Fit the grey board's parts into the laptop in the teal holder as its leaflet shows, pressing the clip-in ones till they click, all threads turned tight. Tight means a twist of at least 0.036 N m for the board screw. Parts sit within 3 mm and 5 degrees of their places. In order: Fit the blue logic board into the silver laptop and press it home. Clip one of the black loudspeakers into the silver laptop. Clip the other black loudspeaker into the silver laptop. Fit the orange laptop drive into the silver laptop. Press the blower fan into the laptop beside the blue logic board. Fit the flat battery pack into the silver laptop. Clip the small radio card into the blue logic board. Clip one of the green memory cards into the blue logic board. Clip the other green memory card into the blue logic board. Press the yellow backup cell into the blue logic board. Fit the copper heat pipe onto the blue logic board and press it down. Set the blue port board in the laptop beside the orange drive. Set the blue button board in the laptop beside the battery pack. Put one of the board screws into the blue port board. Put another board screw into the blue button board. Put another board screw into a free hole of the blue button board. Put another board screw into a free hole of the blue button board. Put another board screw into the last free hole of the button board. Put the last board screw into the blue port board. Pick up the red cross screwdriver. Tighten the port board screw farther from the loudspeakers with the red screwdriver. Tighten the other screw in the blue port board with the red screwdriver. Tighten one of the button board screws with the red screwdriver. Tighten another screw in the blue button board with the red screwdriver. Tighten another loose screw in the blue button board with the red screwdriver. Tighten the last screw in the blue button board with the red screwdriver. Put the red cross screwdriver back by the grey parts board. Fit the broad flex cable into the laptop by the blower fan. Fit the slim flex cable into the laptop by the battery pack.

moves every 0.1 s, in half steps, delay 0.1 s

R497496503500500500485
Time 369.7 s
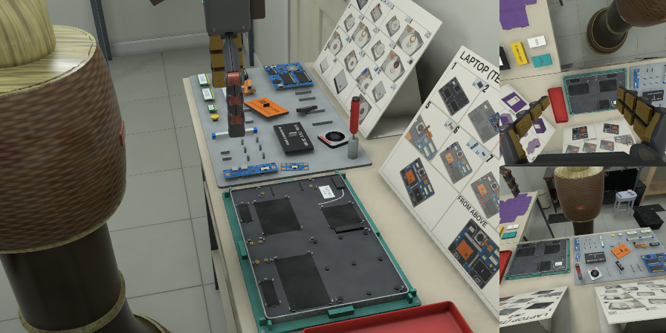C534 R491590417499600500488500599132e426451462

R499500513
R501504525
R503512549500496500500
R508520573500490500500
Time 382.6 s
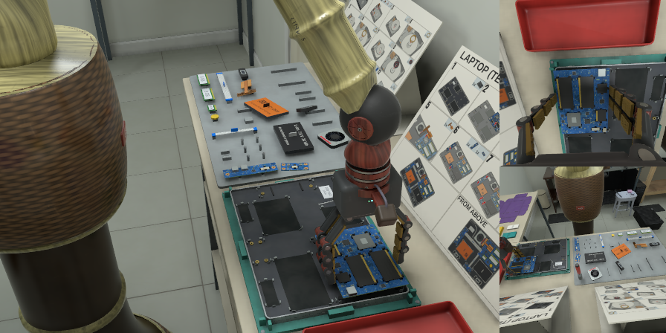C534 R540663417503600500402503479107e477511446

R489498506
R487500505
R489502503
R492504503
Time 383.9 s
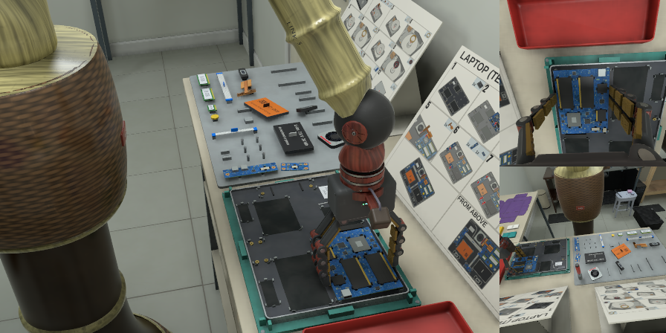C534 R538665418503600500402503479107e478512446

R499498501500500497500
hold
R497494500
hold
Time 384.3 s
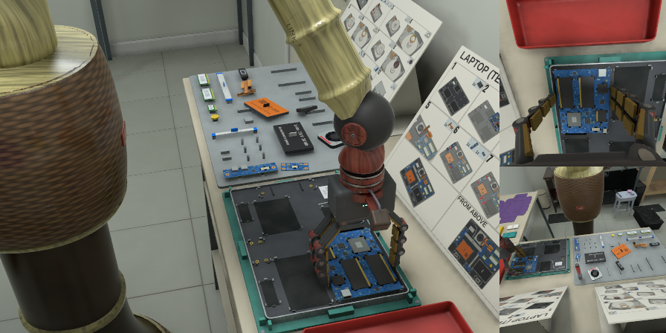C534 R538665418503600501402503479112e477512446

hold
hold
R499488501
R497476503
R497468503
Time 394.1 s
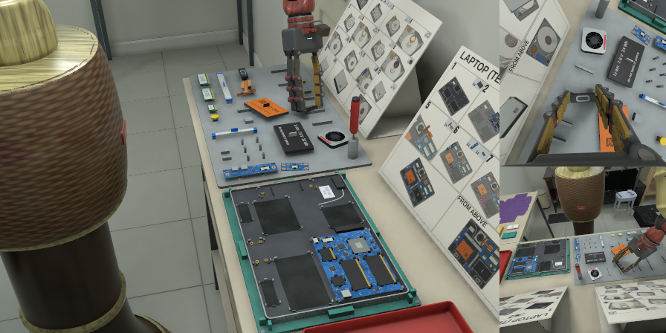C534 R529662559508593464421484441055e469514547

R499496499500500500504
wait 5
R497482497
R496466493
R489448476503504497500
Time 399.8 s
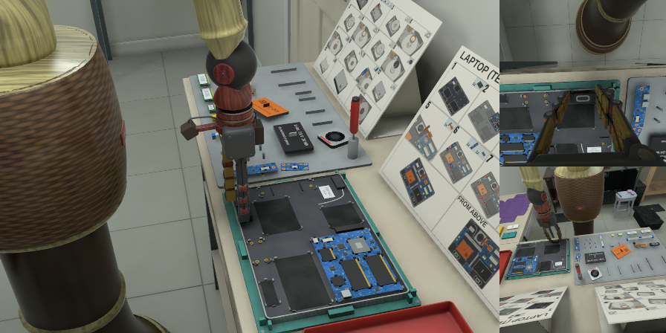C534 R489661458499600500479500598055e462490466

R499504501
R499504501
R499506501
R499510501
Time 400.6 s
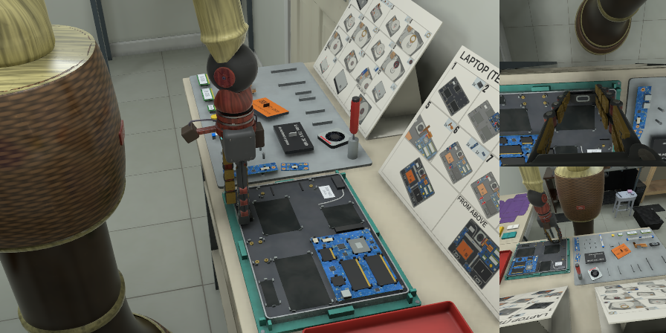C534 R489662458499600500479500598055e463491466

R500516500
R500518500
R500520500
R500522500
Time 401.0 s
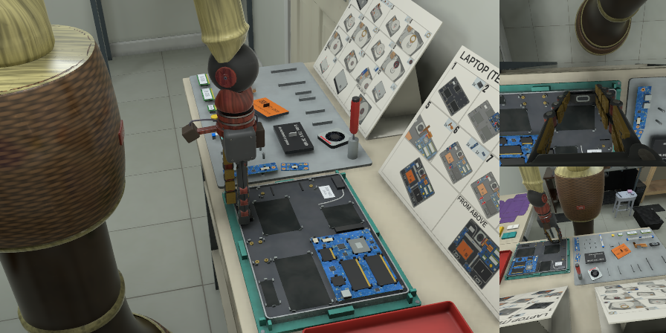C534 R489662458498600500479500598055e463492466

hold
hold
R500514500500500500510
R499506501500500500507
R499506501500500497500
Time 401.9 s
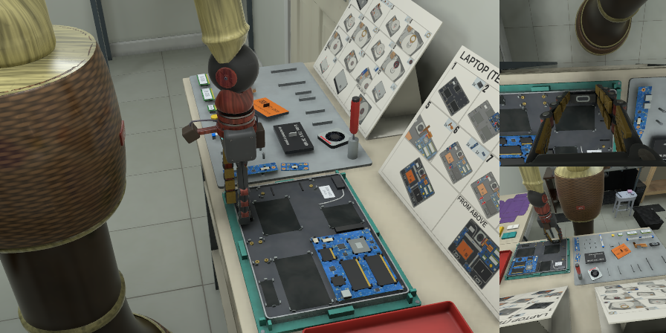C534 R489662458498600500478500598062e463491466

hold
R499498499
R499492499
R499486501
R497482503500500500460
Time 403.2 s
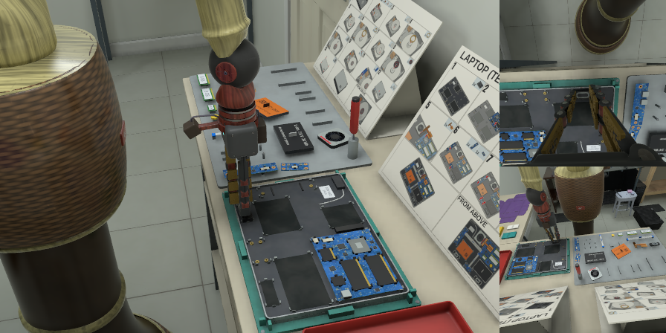C534 R490660458499600500478500598024e462489467

R500496503
R500498503
R501502501
R500504500
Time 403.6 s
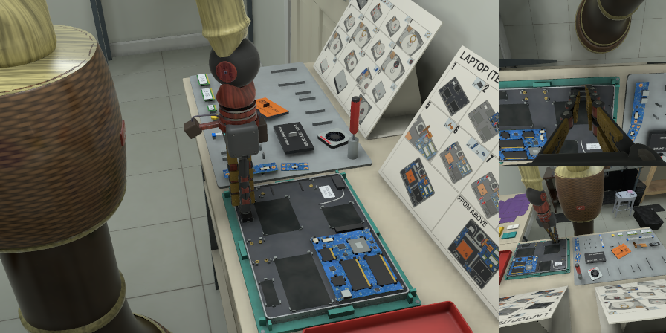C534 R491660459500600500479500598012e462489467

R497506500
R497506500
R497506500
R499510501
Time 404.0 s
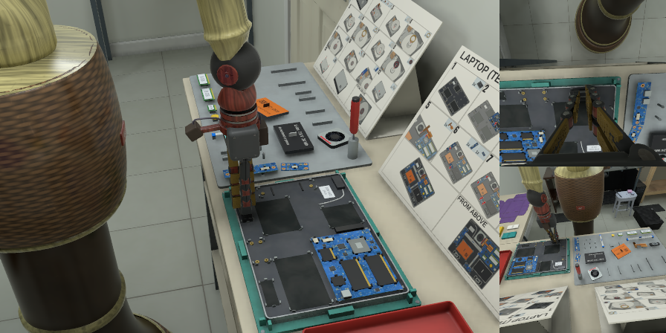C534 R491661458500600500478500598012e463491467

R499514501
R500516500
hold
hold
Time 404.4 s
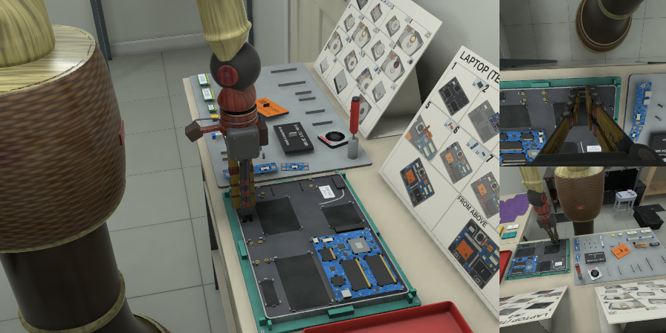C534 R491661458500600500479500598012e463491467

R499500501500500500503
R499484504500500500540
R498464526499500499540
R494450555500500497540
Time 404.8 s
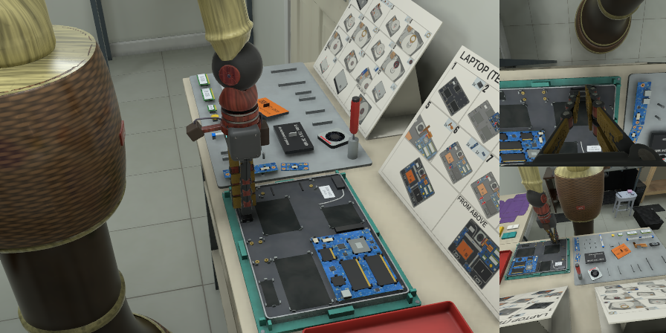C534 R491661459499600500479500598012e463490467

R493458595501500499540
R492476622500500500540
R495490636500500500535
R498496639
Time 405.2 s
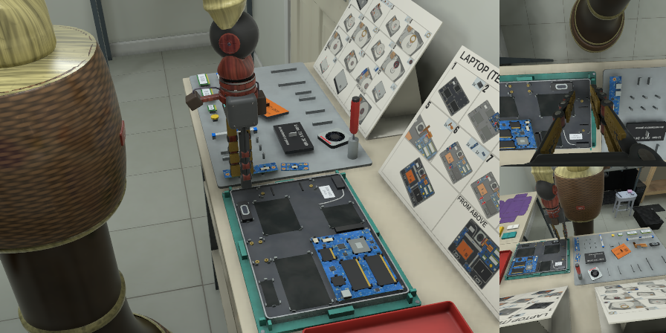C534 R491653475500600499479501598038e460483480

R497498637
R495498639
R494496637
R494496637
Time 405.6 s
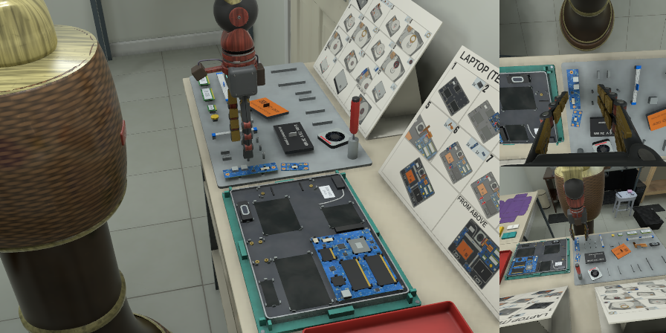C534 R490653504500600498479502598064e460483500

R494498637
R497498637
R497498637
R497498637
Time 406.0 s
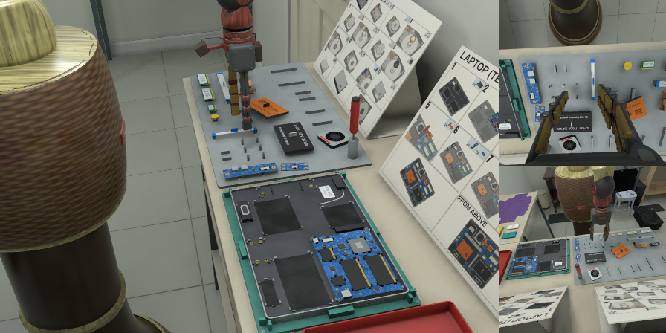C534 R490653532501600498479502598064e456484519

R495496636
R497496637
R497496637
R497496637
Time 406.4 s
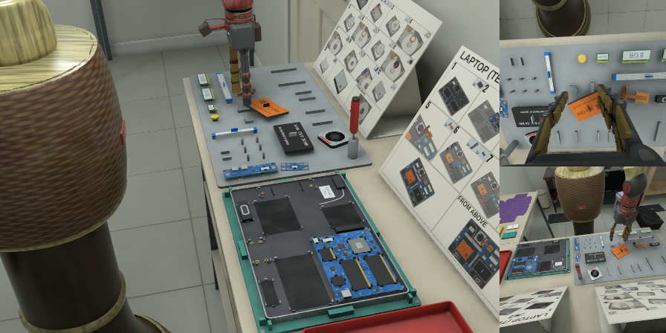C534 R489653560501600498479502598064e452488536

R495496636
R497498634
R496498626
R496500615
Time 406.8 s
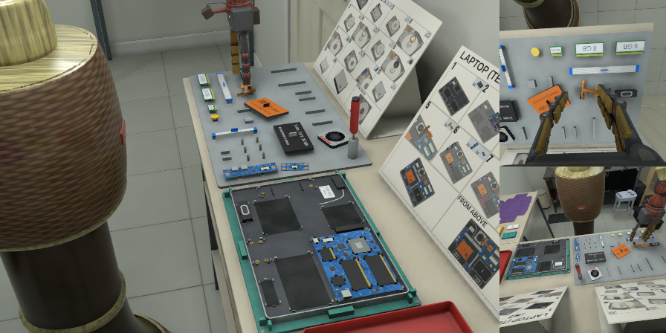C534 R489653589501600498479502598064e449494551

R497500593
R498502572
R499504551
R498506534503498500500
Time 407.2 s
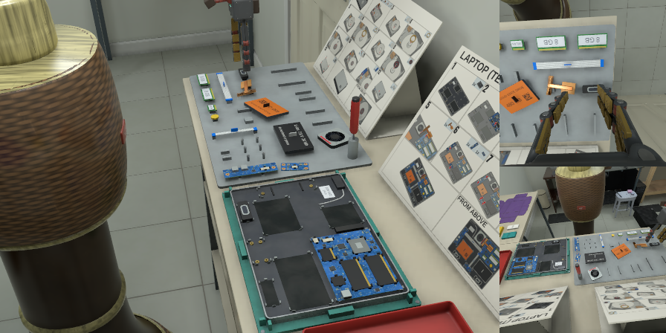C534 R489654609501600498479502598064e446500560

R498506517
R499506507
R499504501
R499502499
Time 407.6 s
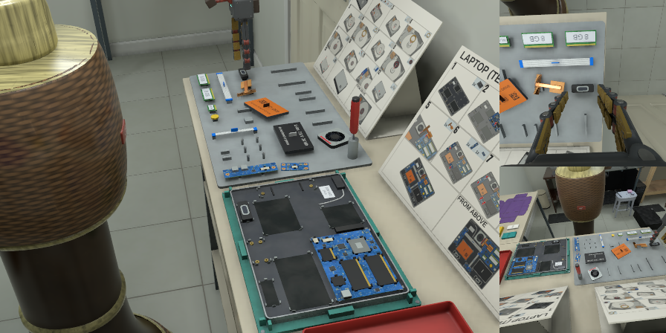C534 R489656614501600499478501598064e446504563

hold
hold
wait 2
R498496496
R498496493
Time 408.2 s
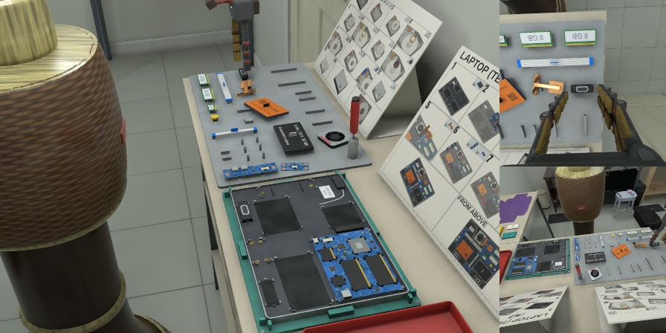C534 R489657615501600499478501598064e447504563

hold
hold
hold
hold
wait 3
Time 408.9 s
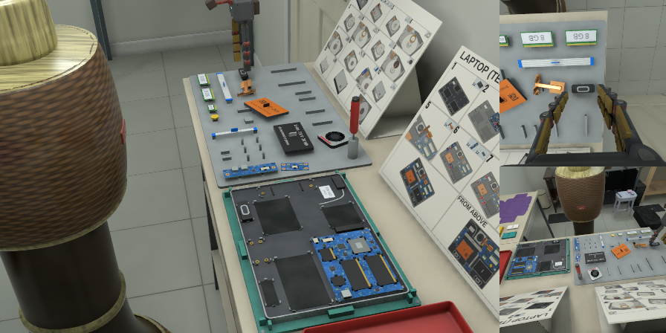C534 R489657614501600499478501598064e447504563

hold
R499502499
R501508499
R501516499500502500500
R501518499
R500514500501502501500
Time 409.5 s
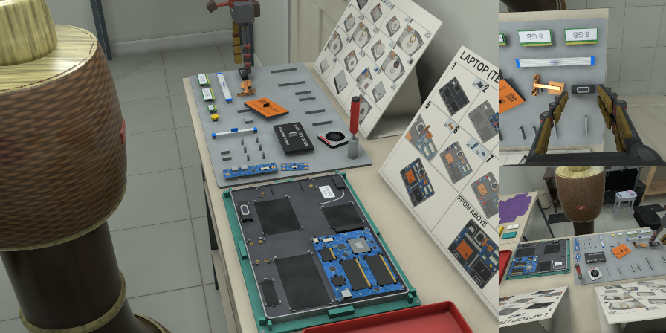C534 R489659614500600499478501598064e447506564

R499510499
R500504497500500500500
R498500496
hold
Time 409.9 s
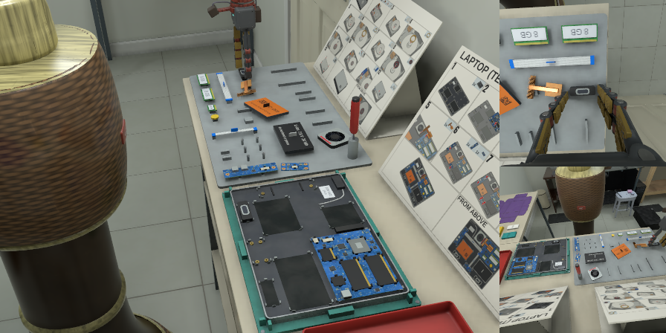C534 R489662614500600499479501598064e448509564

R497496497500500500484
hold
hold
R499496499
hold
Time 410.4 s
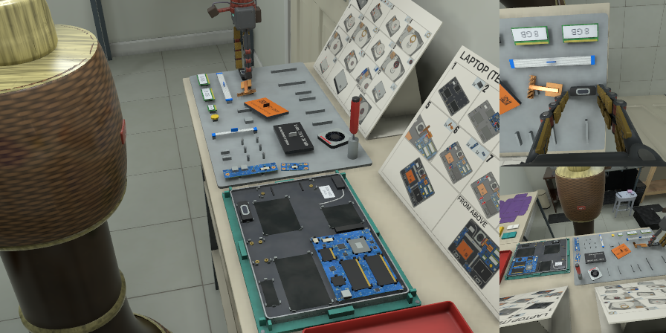C534 R489662614500600499479501598061e448509564

hold
hold
hold
hold
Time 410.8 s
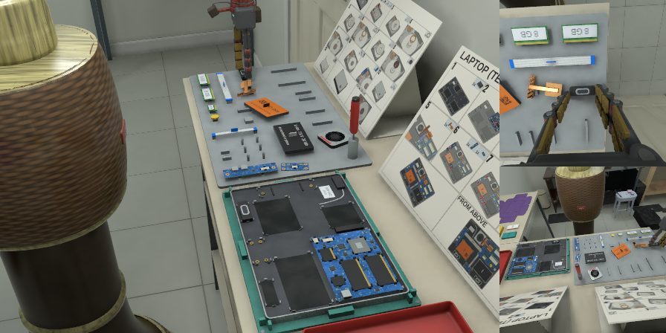C534 R489662614500600499479501598055e448509565

R497496497500500500504
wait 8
R499480499
R498464493
R502450469
R501452435
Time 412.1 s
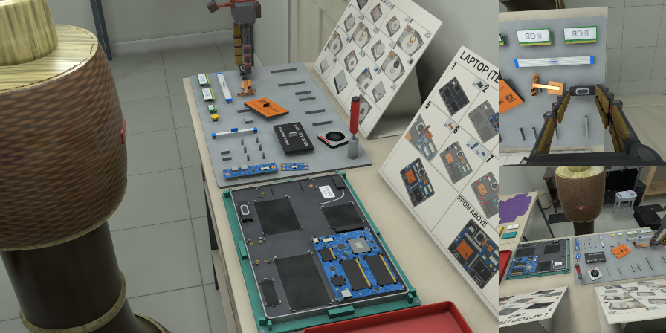C534 R489658614500600499479501598055e448506564

R506462401
R508476375500500500500
R509488363
R509494363
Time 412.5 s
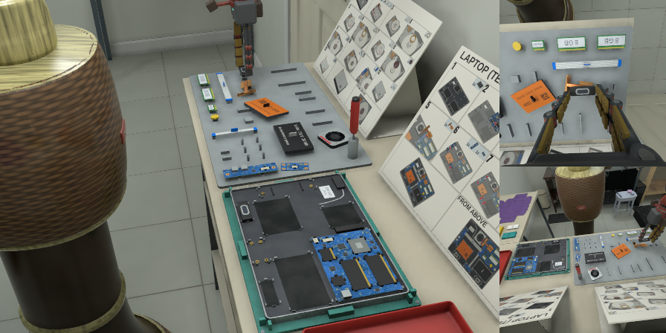C534 R491652592500600500479500598055e449495553

R509498363
R507498361
R507496361
R507498361
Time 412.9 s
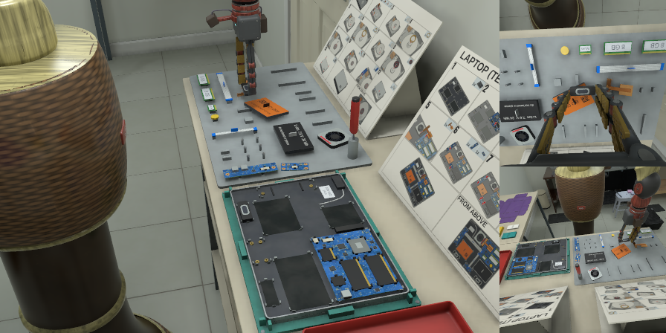C534 R493652564499600501479499598055e453489538

R509498363
R509498363
R510498361
R509498360
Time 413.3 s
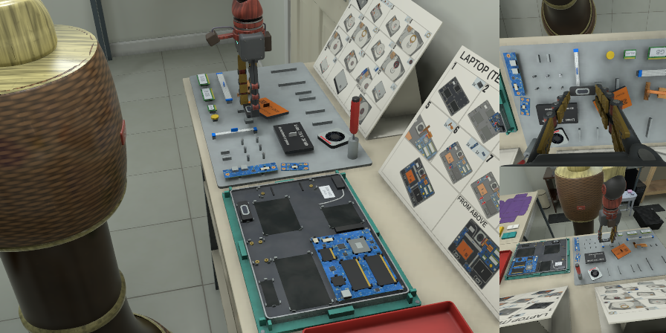C534 R495652536499600501479499598055e457485522

R509496360
R509498360
R509498360
R510498361
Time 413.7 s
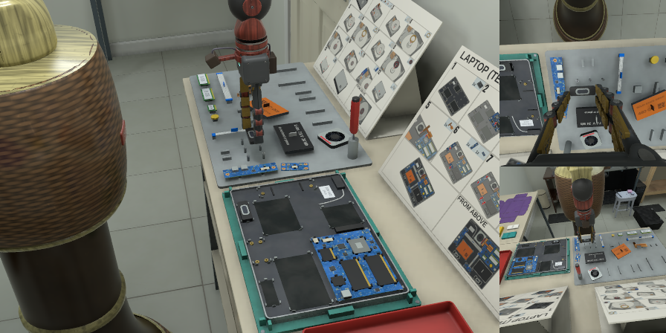C534 R496652507499600501479499598055e460483503

R510498361
R510498361
R509498360
R509498360
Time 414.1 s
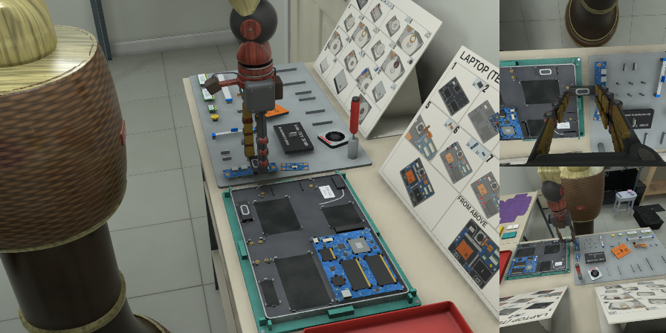C534 R499652479499600501479499598055e461484484

R509498360
R510496361
R510496361
R512498362
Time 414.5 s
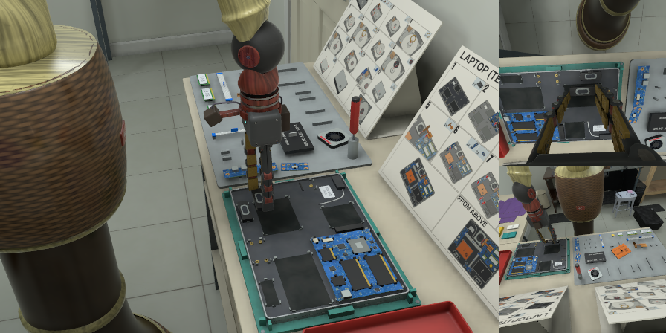C534 R500652451500600501479499598055e460485466

R510500364
R509500371
R508502387
R509504404
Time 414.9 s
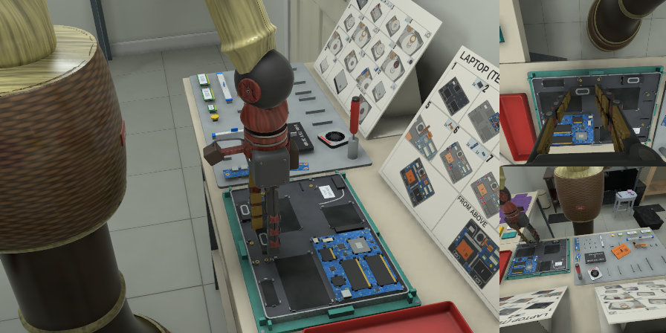C534 R502652424499600501479499598055e459490450

R505510425
R503514445
R502516466
R502516480
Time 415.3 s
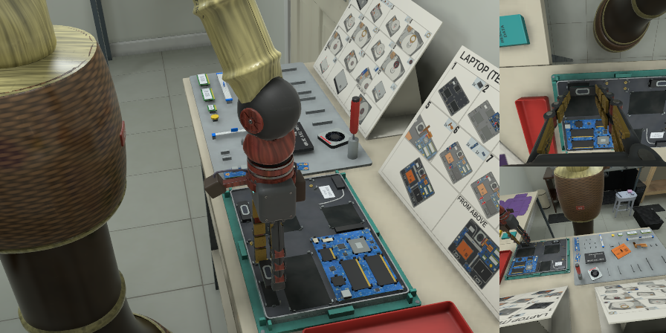C534 R503655409499600501479499598055e458495441

R500512492
R499506499
R497504503
R497502503
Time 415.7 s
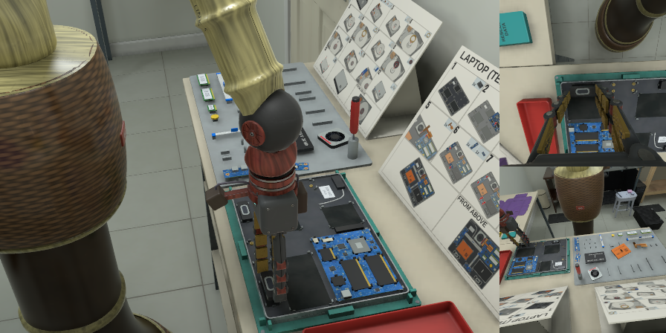C534 R504658407499600500479500598055e459498438

hold
hold
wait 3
R497496506
hold
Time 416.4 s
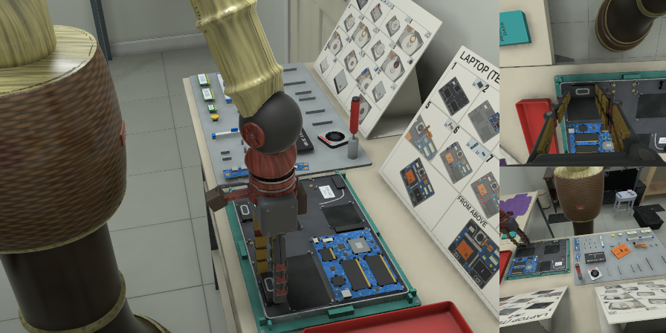C534 R504659407499600500479500598055e460498438

hold
hold
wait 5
R497502503
R497506503
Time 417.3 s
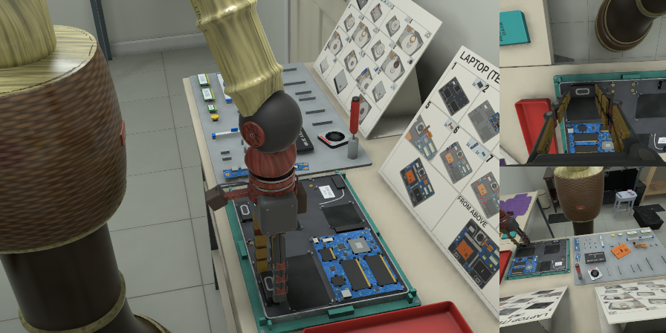C534 R504659408499600500479500598055e460498439

R497510503499500499500
R499506501
R497504500
R497502500
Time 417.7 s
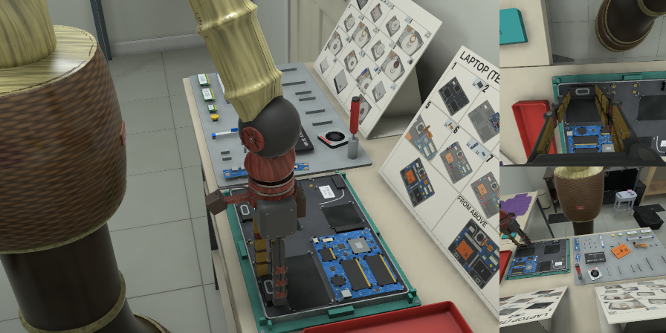C534 R503661408500600500479500598055e460500438

R499504501
R499504501
R499506501
R499508501
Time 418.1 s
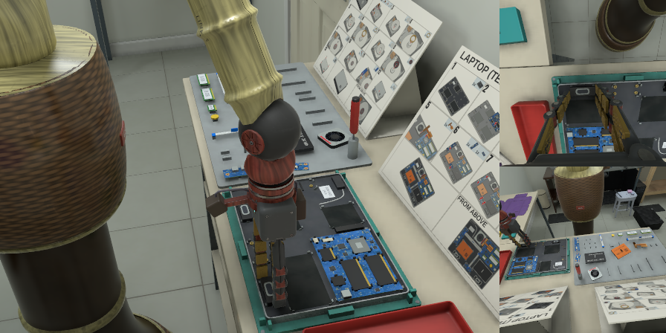C534 R503662408499600500479500598055e461501438

R499512501
R499514501
R499518501
R499518501
